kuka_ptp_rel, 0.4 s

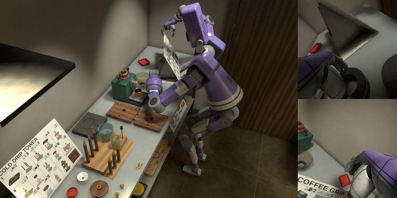R joints 150 73 -77 124 95 -92 44, 422 -250 384, 0 0 -100, 99 15 0, 61, tips 15 9 125, 24 84 125, 7 85 126, -10 41 66. L joints 73 37 -61 119 60 -67 -7, 404 1 39, 0 0 -100, -26 97 0, 78, tips 15 4 125, 24 -89 125, 6 -90 125, -10 -41 57. Torso joints 368. Base. Camera -195 1593 1313, 30 -71 -64, -92 -39 1

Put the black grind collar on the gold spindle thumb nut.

R: PTP_REL {A1 -0.09, A2 0.02, A3 -0.06, A4 0.08, A5 -0.07, A6 0.08, A7 0.04}
R: GRIP(60.8)
L: PTP_REL {A1 8.80, A2 0.26, A3 4.27, A4 4.56, A5 6.79, A6 -7.70, A7 8.05}
L: GRIP(63.5)
L: SET_ring({ring_x 0.0, ring_y -1.2, ring_z -1.1})
